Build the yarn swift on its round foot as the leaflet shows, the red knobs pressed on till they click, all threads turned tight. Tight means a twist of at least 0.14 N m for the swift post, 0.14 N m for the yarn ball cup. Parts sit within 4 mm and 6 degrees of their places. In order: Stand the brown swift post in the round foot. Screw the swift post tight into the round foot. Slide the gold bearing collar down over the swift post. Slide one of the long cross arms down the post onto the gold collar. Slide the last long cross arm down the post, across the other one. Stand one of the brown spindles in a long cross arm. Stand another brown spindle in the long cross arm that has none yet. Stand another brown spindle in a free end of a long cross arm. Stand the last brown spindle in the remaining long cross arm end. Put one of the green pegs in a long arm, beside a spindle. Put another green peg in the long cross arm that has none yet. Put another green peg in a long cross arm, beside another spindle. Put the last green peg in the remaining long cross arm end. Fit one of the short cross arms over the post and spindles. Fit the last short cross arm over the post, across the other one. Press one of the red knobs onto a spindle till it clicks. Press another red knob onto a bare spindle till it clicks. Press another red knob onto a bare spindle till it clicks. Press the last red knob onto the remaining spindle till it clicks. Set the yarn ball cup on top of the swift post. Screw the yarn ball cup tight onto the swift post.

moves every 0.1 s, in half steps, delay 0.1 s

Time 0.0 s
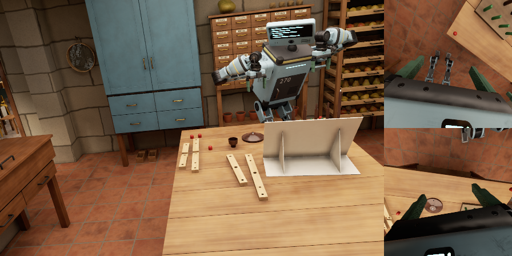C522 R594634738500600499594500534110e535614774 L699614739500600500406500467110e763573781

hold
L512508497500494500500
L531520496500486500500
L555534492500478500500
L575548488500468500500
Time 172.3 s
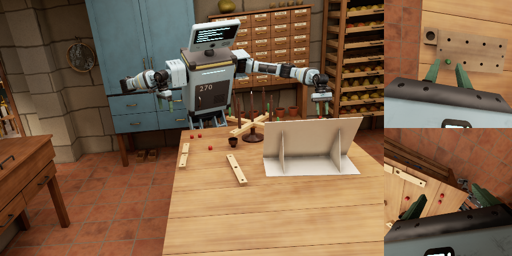C522 R443640694500600500439500580110e380602735 L681669679495591460401501515038e656615774

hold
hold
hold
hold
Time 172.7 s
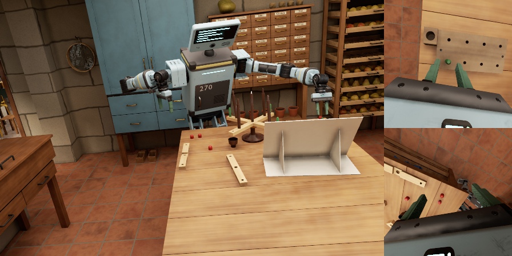C522 R444640694500600500439500580110e380602735 L681669679495591460401501515038e656615774

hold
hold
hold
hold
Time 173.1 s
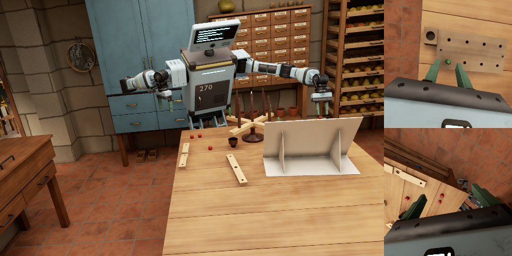C522 R444640694500600500439500580110e380602735 L681669679495591460401501515038e656615774

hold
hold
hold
L499514498
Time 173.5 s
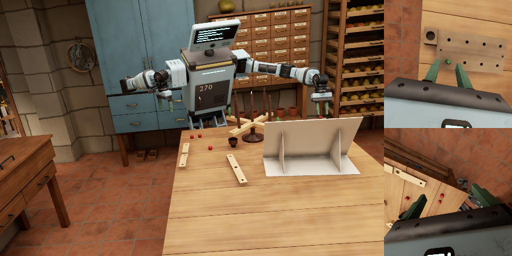C522 R444640694500600500439500580110e380602735 L681669679495591460401501515038e656615774

L497530495
L497542491
L497544489
R498500499 L498542491
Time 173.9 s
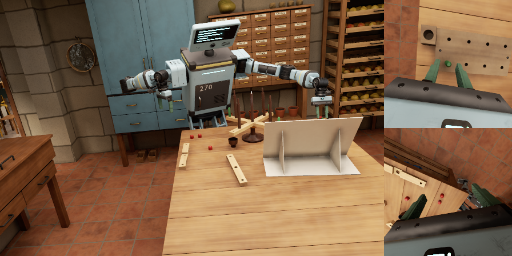C522 R444640694500600500439500580110e380602735 L681676678494591460401500515038e655618772

L498534493500498500462
L499518498
L500506500
hold
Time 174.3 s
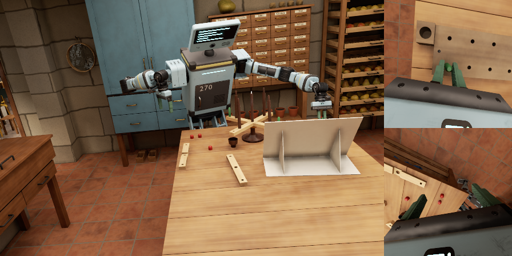C522 R443640694500600500439500580110e380603735 L680682677495591460401500514014e653621769

hold
hold
L500496500
L500480500
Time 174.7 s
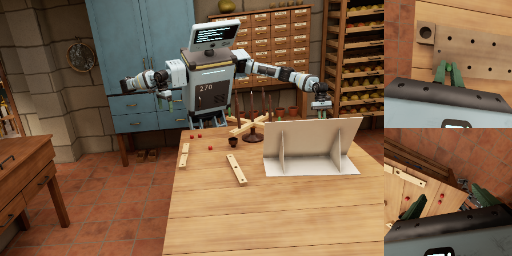C522 R443640694500600500439500580110e380603735 L680682677495591460401500514013e653621769

L498460501500502500500e509476505
L487436509502510501500
L472416517501518502500
L459404523501526502500
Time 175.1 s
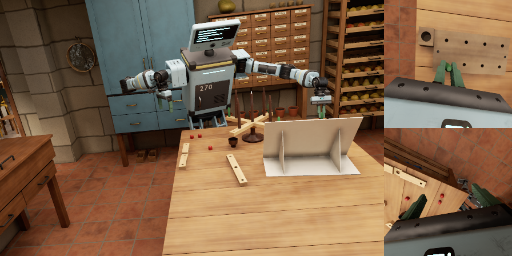C522 R443640694500600500439500580110e380603735 L678671678493592461402500519013e655616771

L453400530503530503500
L446400534503530503500
L439400536501530502500
L438402538500530500500
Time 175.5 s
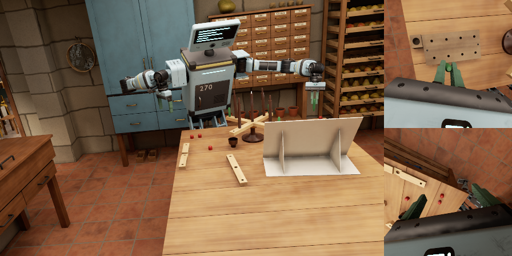C522 R443640694500600500439500580110e380603735 L668649685484592464408499539013e658609778

L438402538499530502500
L438404538499528502500
L439404536500526500500
L441406536500522500500
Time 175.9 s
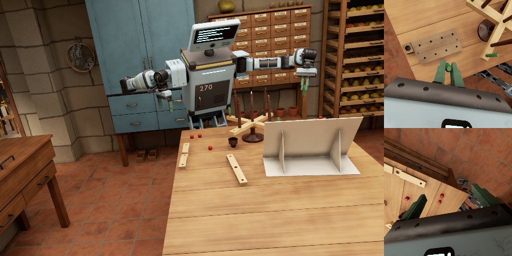C522 R443640694500600500439500580110e380603735 L655628693477592468418499557013e660603784

L445410536498520499500
L455428530498516499500
L469450520499510502500e499480502
L483476509
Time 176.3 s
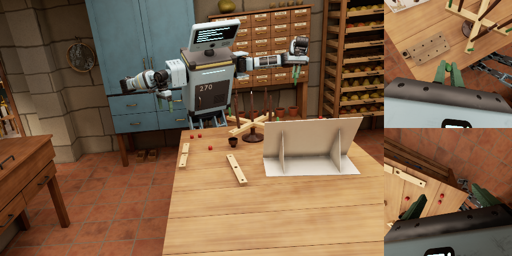C522 R443640694500600500439500580110e380603735 L644611700473592470426501567013e660598785

L495492503500502500500
hold
hold
hold
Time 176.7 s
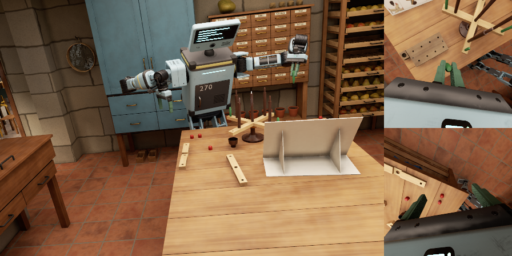C522 R443640694500600500439500580110e380603735 L643609701473591470427500568013e660596785

B500500499
B499498490
B498494474
B497490457
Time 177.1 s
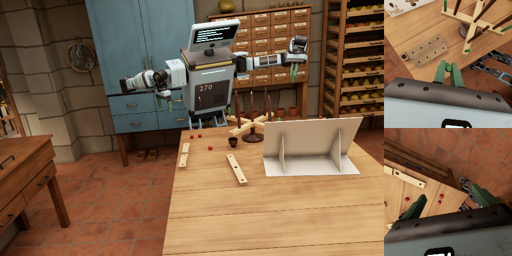C522 R441639695500600500441500581110e379603736 L641609698472591471429500570013e660596783

B496487444
B496486438
B496486437
B496487444
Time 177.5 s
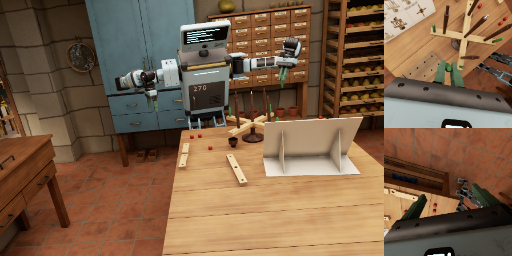C522 R418640709500600500456500590110e366603758 L615609678467592476442500581013e650596761

B496489455
B498493471
hold
hold
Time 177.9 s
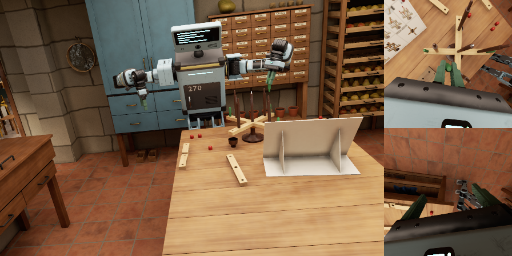C522 R404640722501600499467501594110e357603779 L596609667465592480452501587013e639596742

hold
hold
hold
hold
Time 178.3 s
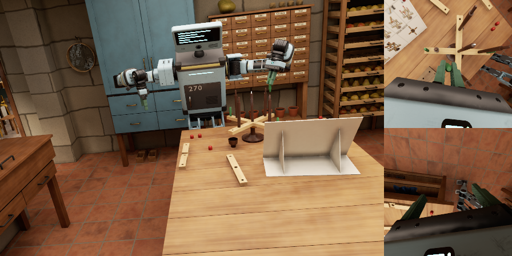C522 R405640721500600500466500594110e357603779 L597609667465591480451500587013e639596742

hold
hold
hold
hold
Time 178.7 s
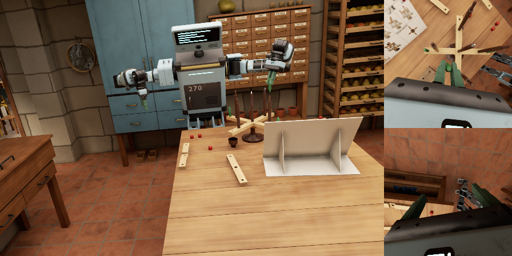C522 R405640721500600500466500594110e357603779 L597609667465591480451500587013e639596742

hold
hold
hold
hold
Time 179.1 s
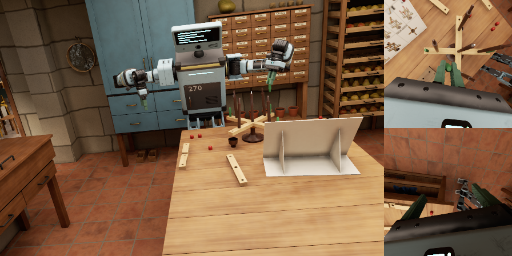C522 R405640721500600500466500594110e357603779 L597609667465591480451500587013e639596742

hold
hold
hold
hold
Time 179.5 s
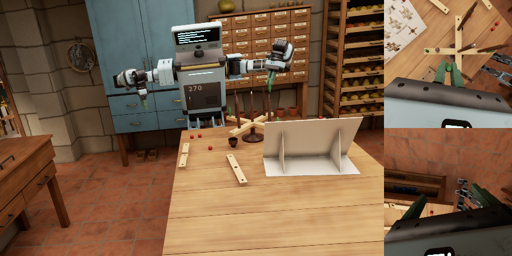C522 R405640721500600500466500594110e357603779 L597609667465591480451500587013e639596742

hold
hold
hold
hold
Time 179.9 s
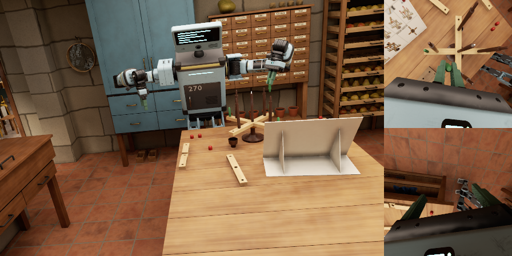C522 R405640721500600500466500594110e357603779 L597609667465591480451500587013e639596742

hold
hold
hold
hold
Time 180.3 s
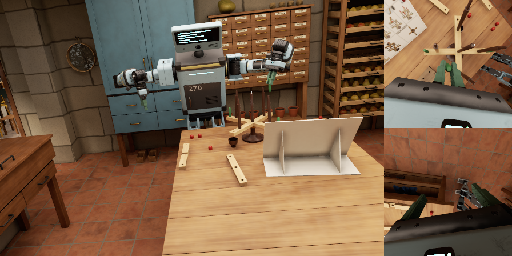C522 R405640721500600500466500594110e357603779 L597609667465591480451500587013e639596742

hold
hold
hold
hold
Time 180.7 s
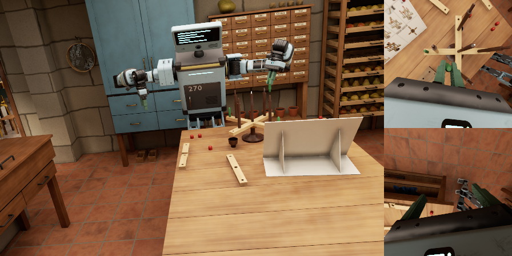C522 R405640721500600500466500594110e357603779 L597609667465591480451500587013e639596742

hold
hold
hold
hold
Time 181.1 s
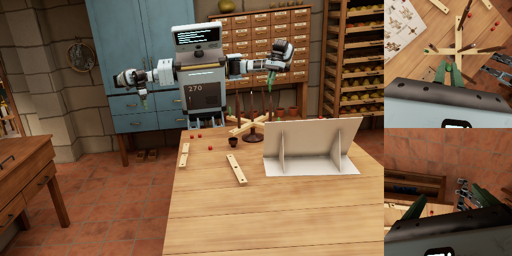C522 R405640721500600500466500594110e357603779 L597609667465591480451500587013e639596742

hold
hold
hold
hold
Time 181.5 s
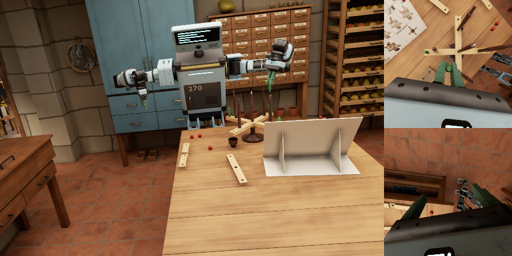C522 R405640721500600500466500594110e357603779 L597609667465591480451500587013e639596742

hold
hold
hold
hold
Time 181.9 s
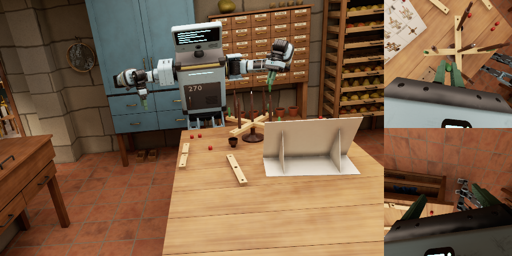C522 R405640721500600500466500594110e357603779 L597609667465591480451500587013e639596742

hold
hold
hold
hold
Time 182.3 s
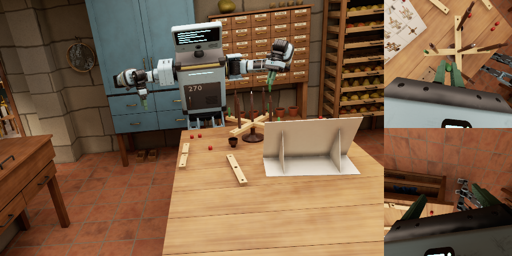C522 R405640721500600500466500594110e357603779 L597609667465591480451500587013e639596742

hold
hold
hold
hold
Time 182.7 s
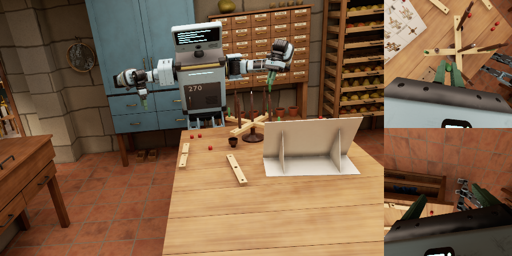C522 R405640721500600500466500594110e357603779 L597609667465591480451500587013e639596742

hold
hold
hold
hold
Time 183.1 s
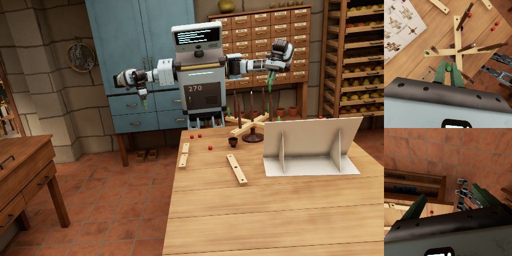C522 R405640721500600500466500594110e357603779 L597609667465591480451500587013e639596742

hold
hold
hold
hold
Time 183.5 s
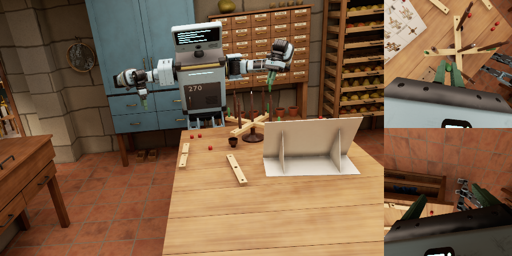C522 R405640721500600500466500594110e357603779 L597609667465591480451500587013e639596742

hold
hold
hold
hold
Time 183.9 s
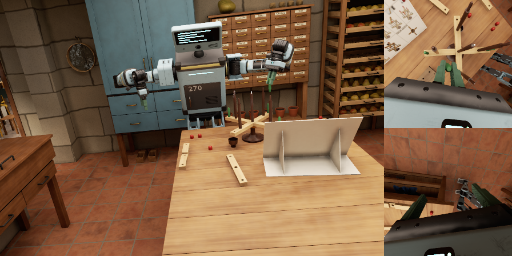C522 R405640721500600500466500594110e357603779 L597609667465591480451500587013e639596742

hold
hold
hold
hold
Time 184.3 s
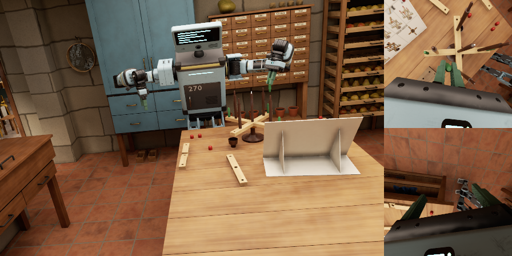C522 R405640721500600500466500594110e357603779 L597609667465591480451500587013e639596742

L484484490482518506500
L468468478466540512500
L462466474460558508500
L462474476462570500500
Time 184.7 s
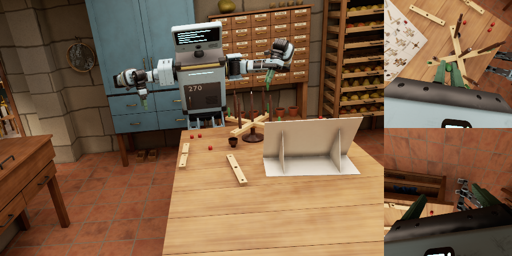C522 R405640721500600500466500594110e357603779 L593605665456586474469513594013e639597742

L466482478466578490500
L470492478470582482500
L472498478474584474500
L472502478478586468500
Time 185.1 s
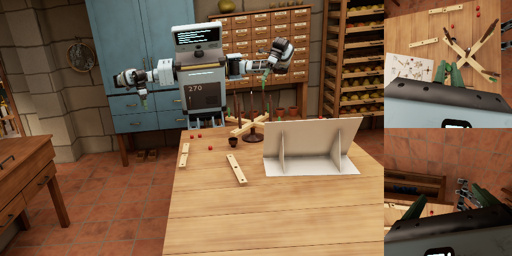C522 R405640721500600500466500594110e357603779 L586602660449584483529536589013e634597734

L472506476482584466500e441458441
L470508474486582466500e441440453
L470510474488582464500e437430459
L468512472490582464500e432430463
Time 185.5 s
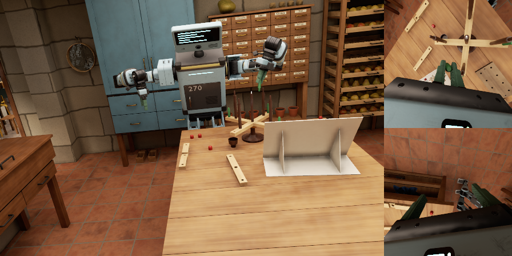C522 R405640721500600500466500594110e357603779 L579603654466594500583530548013e621588721

Re500502500 L466516470492580464500e424434467
L462520468496580464500e416448467
L460522466498580466500e412464467
L458526465500580466500
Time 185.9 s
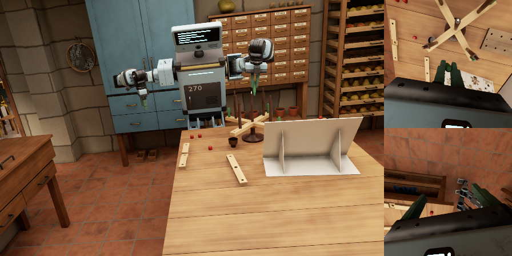C522 R405640721500600500466500594110e357603779 L571607648495600508599505489013e604575713

L452536467504582468500
L448548469508580470500
L446558473510578472500
L446566479514574476500
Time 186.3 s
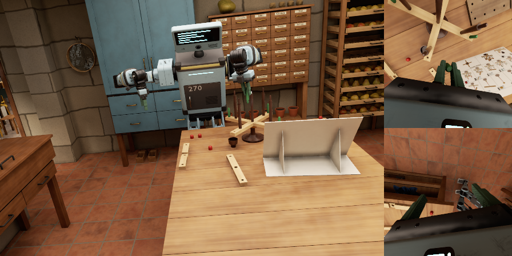C522 R405640721500600500466500594110e357603779 L561616641524597506574486434013e585574706

L448580489516566482500
L452592497518558488500
L458600507520550494500
L462602514520540498500
